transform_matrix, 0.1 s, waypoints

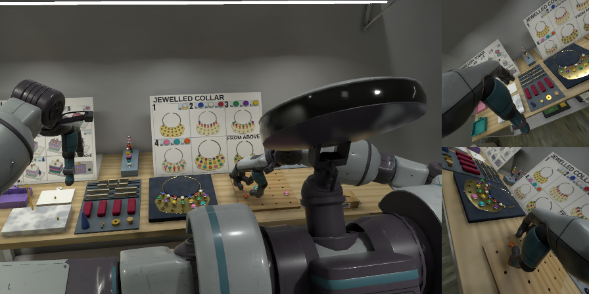R 720 -16 28, 6 5 -100, 78 62 7, 13, tips 24 35 133, 26 82 135, 9 54 93. L 603 495 252, 0 0 -100, -100 0 0, 119, tips 21 14 152, 30 -130 154, 6 -130 154. Base. Camera -352 283 795, 87 -17 -47, -18 -98 2
right matrix: -0.624 0.780 0.055 0.720 0.782 0.622 0.047 -0.016 0.002 0.072 -0.997 0.028; gripper: 0.013; thumb: 0.024 0.035 0.133; index: 0.026 0.082 0.135; middle: 0.009 0.054 0.093
left matrix: 0.001 -1.000 0.000 0.603 -1.000 -0.001 0.000 0.495 0.000 0.000 -1.000 0.252; gripper: 0.119; thumb: 0.021 0.014 0.152; index: 0.030 -0.130 0.154; middle: 0.006 -0.130 0.154
base: 0.000 0.000 0.000

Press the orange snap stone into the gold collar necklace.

right matrix: -0.624 0.780 0.055 0.719 0.782 0.622 0.047 -0.014 0.002 0.072 -0.997 0.013; gripper: 0.007; thumb: 0.024 0.038 0.133; index: 0.027 0.077 0.135
left matrix: 0.001 -1.000 -0.001 0.603 -1.000 -0.001 0.000 0.494 0.000 0.001 -1.000 0.252
